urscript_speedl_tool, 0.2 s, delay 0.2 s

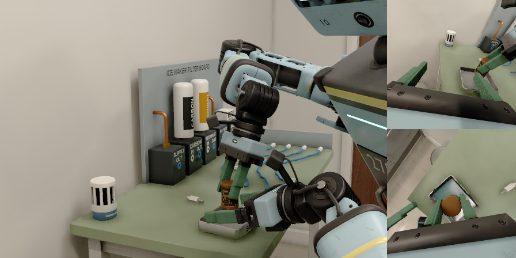R 71 329 954, -32 93 -16, -45 -1 89, 38. L 64 320 828, -76 28 59, 62 0 79, 108. Base. Camera 412, 0 20 98, 100 1 0

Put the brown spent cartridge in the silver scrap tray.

speedl(in_tool([-0.029, -0.007, 0.081, 0.00, 0.00, 0.00]), a=5) # right
rq_move(255) # right
speedl(in_tool([0.000, 0.000, 0.000, 0.00, 0.00, 0.00]), a=5) # left
rq_move(5) # left
set_base([0.000, 0.000, 0.00])
